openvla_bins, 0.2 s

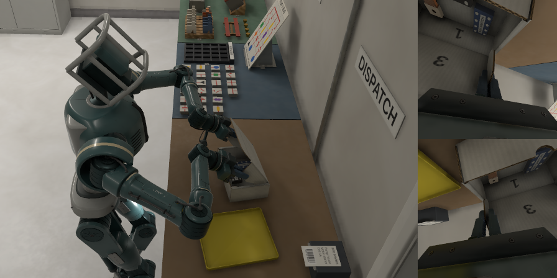R 131 131 1528, 79 37 49, -13 -69 71, 8. L 122 -15 1673, 78 31 54, -29 -58 76, 3. Base. Camera 2125, 3 -75 -66

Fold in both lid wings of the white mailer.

128 128 128 128 128 128 45 128 128 128 128 128 128 8 128 128 128
